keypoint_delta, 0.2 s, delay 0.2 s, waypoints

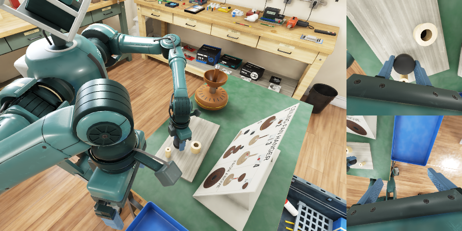R -76 365 159, 0 100 0, -20 0 -98, 110. L 39 660 492, 0 100 -1, 39 -1 -92, 47. Base. Camera 717, 2 71 70, 100 -2 0

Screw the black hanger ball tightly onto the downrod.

R500500500 L513418526503501512500501489 B500500500
